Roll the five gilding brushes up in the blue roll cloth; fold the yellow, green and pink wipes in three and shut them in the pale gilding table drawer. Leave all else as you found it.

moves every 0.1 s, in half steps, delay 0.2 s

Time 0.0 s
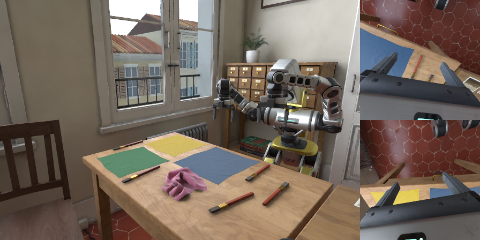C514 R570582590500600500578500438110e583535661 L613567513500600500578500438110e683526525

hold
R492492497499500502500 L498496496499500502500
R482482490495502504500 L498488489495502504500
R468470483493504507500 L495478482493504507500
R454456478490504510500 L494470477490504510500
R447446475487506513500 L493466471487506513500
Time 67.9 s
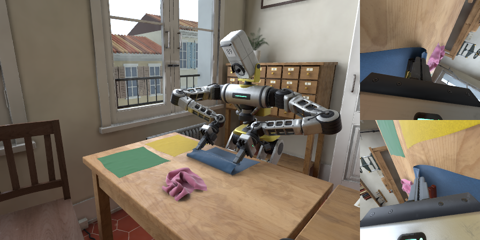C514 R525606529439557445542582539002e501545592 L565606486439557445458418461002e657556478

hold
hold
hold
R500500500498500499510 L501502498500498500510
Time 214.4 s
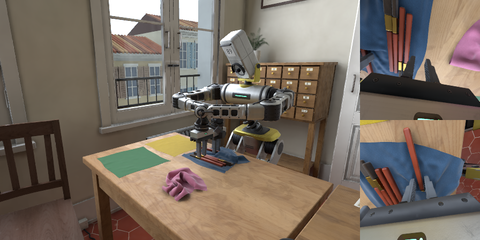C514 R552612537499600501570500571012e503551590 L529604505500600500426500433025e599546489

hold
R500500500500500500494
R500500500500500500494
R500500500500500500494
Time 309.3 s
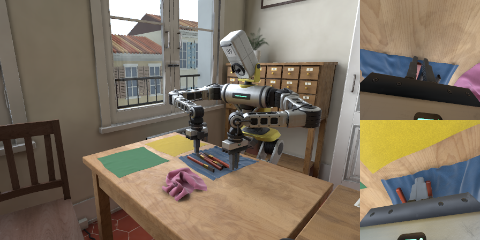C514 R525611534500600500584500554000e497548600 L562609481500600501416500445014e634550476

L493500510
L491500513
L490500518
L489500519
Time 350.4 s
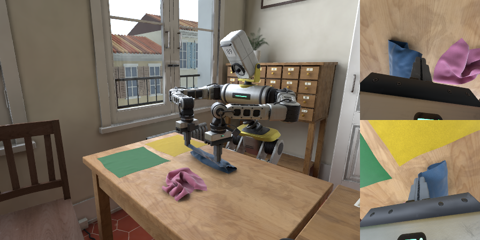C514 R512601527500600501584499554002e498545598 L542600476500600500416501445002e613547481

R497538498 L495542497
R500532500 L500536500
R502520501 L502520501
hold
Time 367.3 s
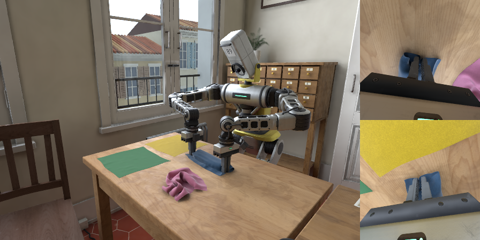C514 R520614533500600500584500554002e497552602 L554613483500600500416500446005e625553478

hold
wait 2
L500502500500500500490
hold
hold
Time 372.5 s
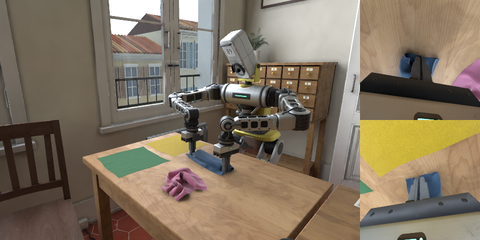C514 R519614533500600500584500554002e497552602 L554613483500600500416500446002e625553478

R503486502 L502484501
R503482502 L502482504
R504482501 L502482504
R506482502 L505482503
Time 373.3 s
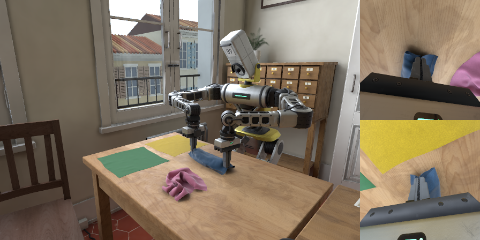C514 R521607534500600500584500554002e497549602 L555607484500600500416500446002e627550477

R508484503 L504484505
hold
L502498501
R500500500
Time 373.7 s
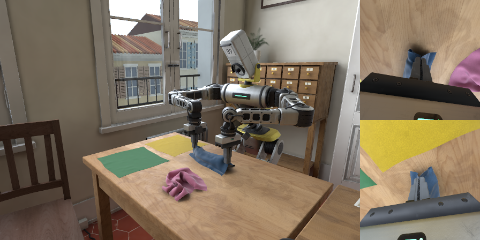C514 R523604535500600500584500554002e496547602 L556603485500600500416500446002e628549477

hold
hold
hold
R503490502500498500500 L503490502
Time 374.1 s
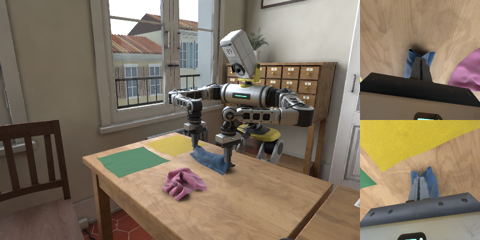C514 R523604535500600500584500554002e496547602 L556603485500600500416500446002e628549477

R508478503 L507482505
R509474504 L508478506502502501500
R508478503 L507478507
R507478505 L505476506
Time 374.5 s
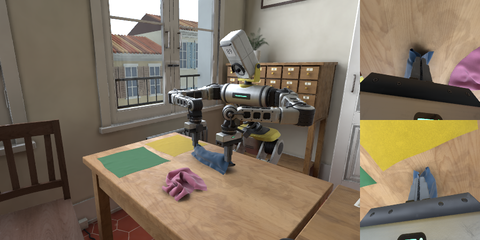C514 R524601536500600500584500555002e496546602 L557601486500600500416500446002e629548477

R508476506 L505476506
R508476503 L507478505
R504478501 L505478503
R502480501 L503480502
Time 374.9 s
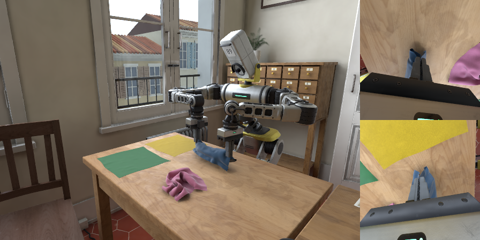C514 R526596537500600500584500554002e496544602 L558596487500600501416500446002e630546476

R502482501 L502482501
hold
L500496500
R500500500
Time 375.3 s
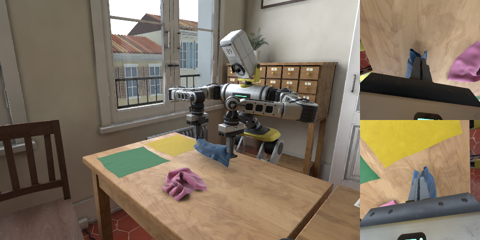C514 R526591537500600500584500554002e496542602 L559592488500600501416500446002e630544476

hold
hold
B500500504
B500500516
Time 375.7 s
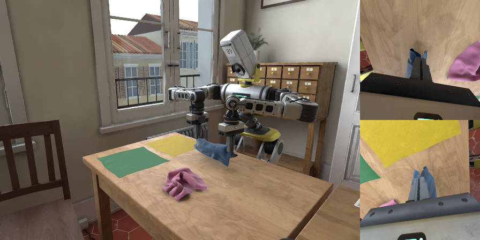C514 R526591537500600500584500554002e496542602 L559591488500600501416500446002e630544476

L500500500 B500500533
R503500499 L501500498500498500500 B500500549
R504500498 L503500499 B500500558
L503500499 B500500560
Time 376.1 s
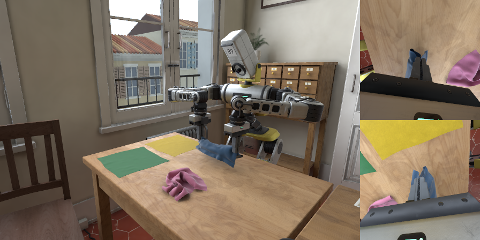C514 R532591529500600500579500562002e497542591 L569591483500600500421500438002e641544478

B500500555
B500500544
B500500527
R497498501
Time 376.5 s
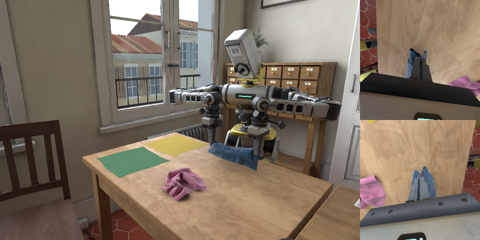C514 R546592516500600501567500574002e500542571 L589592477499600500433500426002e661544485

R496498502 L496500502
hold
R500500500
hold
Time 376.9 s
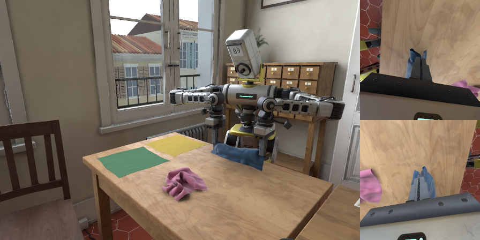C514 R546591516500600500566500575002e500542570 L591592477500600500434500425002e662544485

hold
hold
hold
R503500499 L502500497
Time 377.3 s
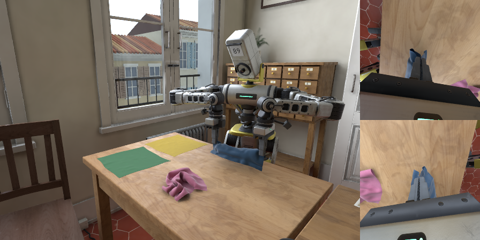C514 R546591516500600500566500575002e500542570 L591592477500600500434500425002e662544485

R508500498 L506500492
R518500495500504500500 L510500485498504499500
R527500492500508500500 L515498479498508499500
R536500491500512500500 L518498474500512500500
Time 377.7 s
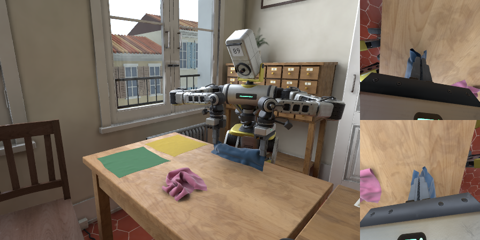C514 R548591515500600500567500574002e501542569 L592592476500600500433500426002e663544486

R542500488498514499500 L522500469500514500500
R549500485498516499500 L525500464500516500500
R556500482500518500500 L528500459500518500500
R563500483500520500500 L531500455500520500500
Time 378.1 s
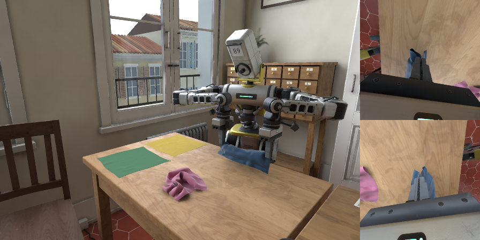C514 R558592512500600500574500567002e506542563 L597591469500600500425500433002e667544486

R567500480500522500500 L532500454500520500500
R568502479500522500500 L532502454500522500500
R569506477500522500500e556498461 L533504452498522499500
R570512475498522499500e558498465 L532506454498522499500
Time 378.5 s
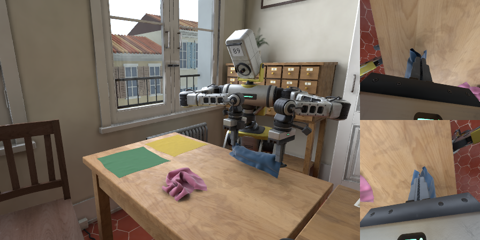C514 R572592508500600500584500554002e517543554 L604592459500600500416500446002e670545487

R570514475498522499500 L531508455500522500500
R566516478500520500500 L528508459500520500500
R561514479500518500500 L525508464500518500500
R555512480498516499500 L522506469500516500500
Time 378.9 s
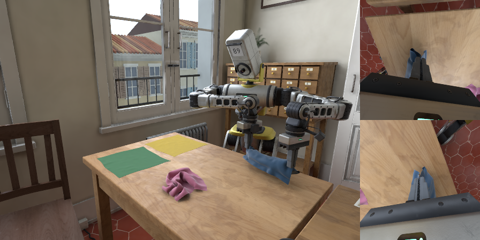C514 R587595503500600501592500539002e530543547 L611593449500600500408500461002e671545487

R550512481498516499500 L519506472497516501500
R540510484500512500500 L516504477497514501500
R532506488500508500500 L514504480500510500500
R521504490498506499500 L509502487500506500500
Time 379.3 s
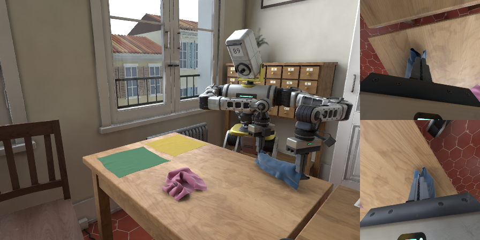C514 R598598499500600501596500528002e542545543 L615595443500600500404500472002e672545487

R512504494498504499500 L503502492500504500500
R502508497 L498508496
R497514498 L494514498
R487518498 L488518497
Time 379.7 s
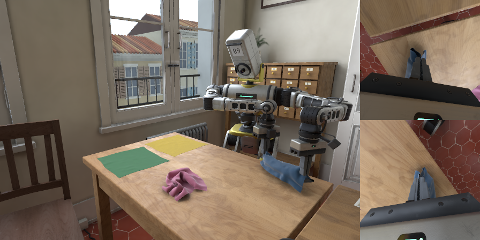C514 R602599498500600500597500525002e545546543 L616596440500600500403500475002e671546487

R481518496 L482518495
R475516495 L476514493e476496496
R472512495e483496503 L471512492e468498493
R470508494e481496504 L470510491e465504495
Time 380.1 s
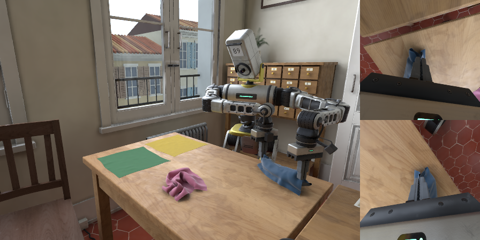C514 R598603497500600500597500525002e542548543 L612600439500600500403500475002e667547486

R468508493 L470510491e466502496
R470510494 L471510492
R470508494 L471510492
R472508495 L474512492
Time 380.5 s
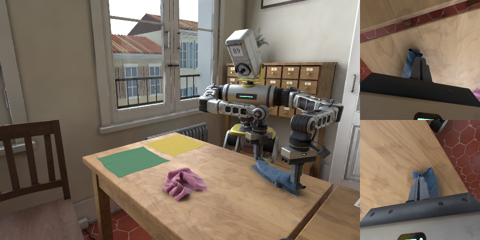C514 R591605495500600500597500525002e538548544 L606602437500600500403500475002e660547485

R475510495 L476514493
R485508497 L486510495
hold
L500500500
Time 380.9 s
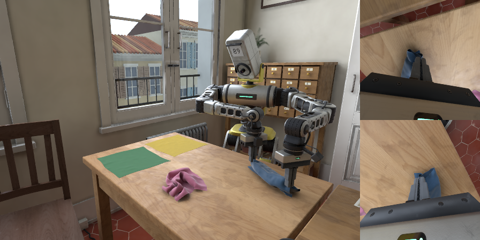C514 R586607494500600500597500525002e535549545 L601605436500600500403500475002e654548485

hold
hold
hold
L500498500
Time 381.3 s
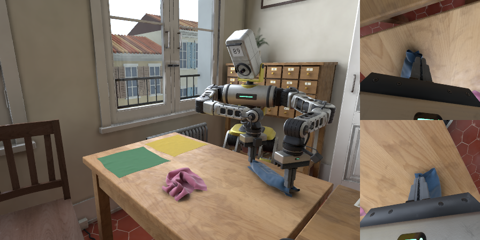C514 R586607494500600500597500525002e535549545 L601605436500600500403500475002e654548485

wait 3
R489504498 L489506498
R479510495 L479512495
R475514495 L475518495
R479512495 L477518494
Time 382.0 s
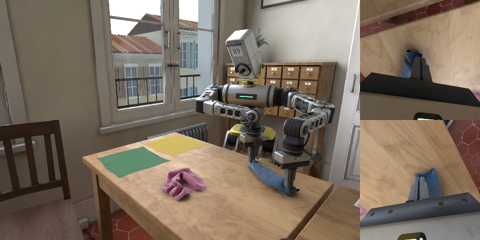C514 R584607494500600500597500525002e534550546 L599606436500600500403500475002e651549485

R480512494 L479518495
R482514495 L481518496
R485514497 L485516497
R487512498 L488514497
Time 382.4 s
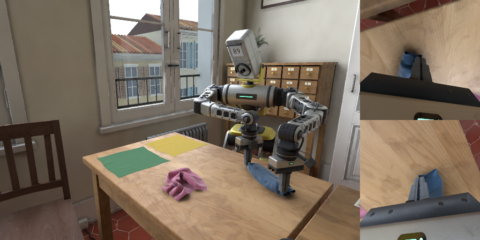C514 R580610492500600500597500525002e532551547 L594609434500600500403500475002e644551486

R489508498 L491510496
R491506499 L492506497
R494504498
L498502499
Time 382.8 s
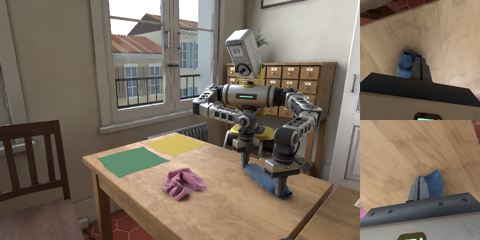C514 R577612492501600500597500525002e531552547 L592612434500600500403500475002e640552487

R500502500
hold
hold
R500502500502502501515 L500502500500500500516
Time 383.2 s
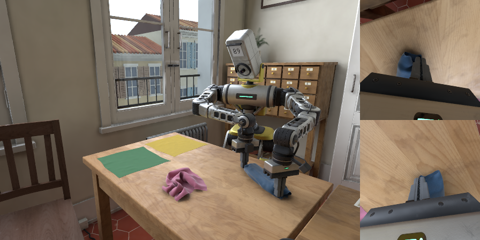C514 R577613492500600500597500525002e531552547 L592612434500600500403500475002e640552487

hold
R500502500500500500500
hold
hold
hold
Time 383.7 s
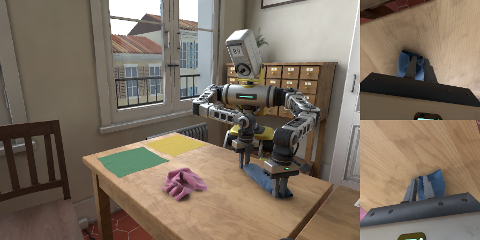C514 R577613492500600500597500525017e531552547 L592613434500600500403500475018e640552487

R499466509500500500504 L501466491500500500504
R496432517500500500508e479462505 L504434483500500500507
R497418515e482452505 L503418485
R499426509 L501426491
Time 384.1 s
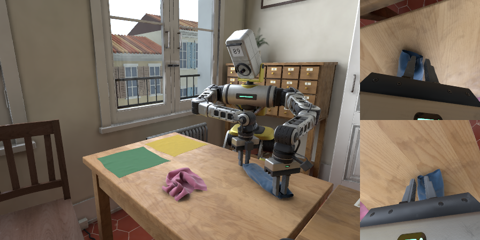C514 R576606494500600500597500525025e529548548 L592605432500600500403500475025e639548487

R499456504 L499454497
R500486500
hold
hold
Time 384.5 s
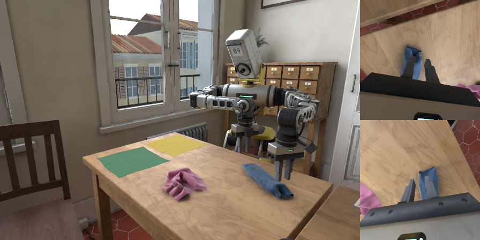C514 R576595495500600500597500525025e527543548 L592595431500600500403500475025e638543487

hold
R500500500
B501500495
B505500483
L500500500 B510500466
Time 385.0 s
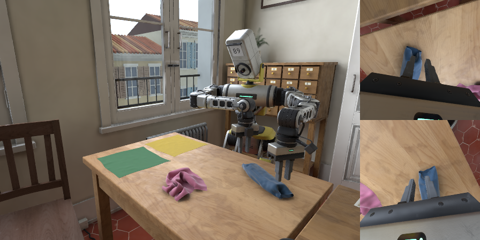C514 R575595495500600500597500524025e527543548 L591595431500600500403500476025e637543487

R497500501 L497500501 B514499450
R497500501 L496500499 B516499441
R497500501 B517499438
L500500500 B516499441
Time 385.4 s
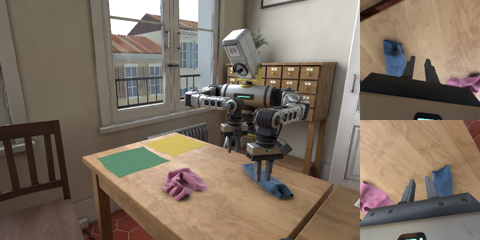C514 R558595497500600500599500511025e518543556 L565595431500600500401500489025e618543480

B514499451
B510500465
B504500483
R503500499 L504500498
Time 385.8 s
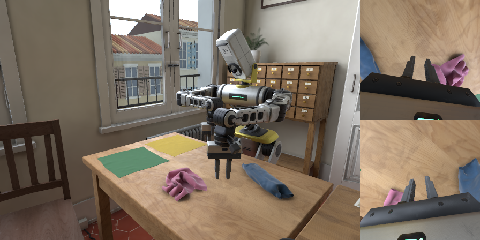C514 R539595501500600500600500495025e509543566 L536595435500600500400500504025e596543476

hold
R501500498
hold
hold
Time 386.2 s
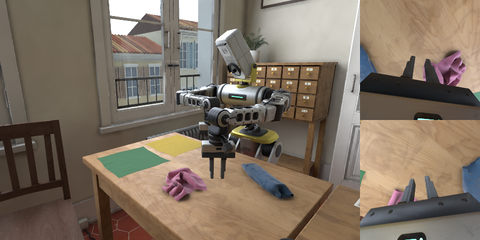C514 R539595501500600500600500495025e509543567 L536595435500600500400500505025e596543476

R495498504496496499500 L498502503500504500500
R489498509492490497503 L495506507500508500500
R481498516489486495500 L492508512500514500500
R479496520485482494504 L491512513500518500500
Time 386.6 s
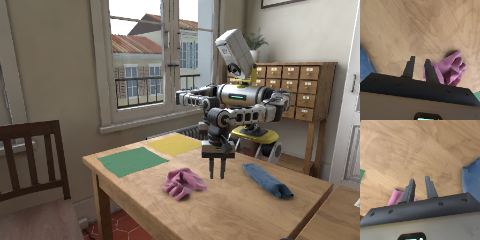C514 R538595502501600497600499498025e507543569 L535596436500600500400500508025e596543476

R475494522482478495500 L487512515500520500500
R473494525480476494500 L487512515500520500503
R473494525481476492500 L487514515500520500500
R473494525481476492504 L488514518500522500500
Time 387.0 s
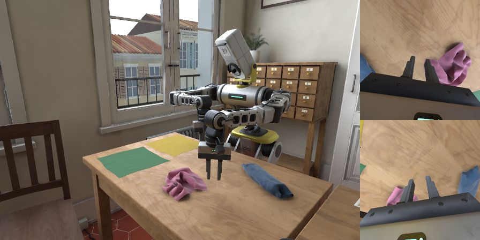C514 R533594507507599485599495515029e497545580 L533598439500600500403500522028e595545476

R473494525480476494500 L488514518500522500500
R473494525480478494500 L488514518500520500500
R473494525481478492500 L489514516500520500500
R475494526481476492503 L487514515500522500500
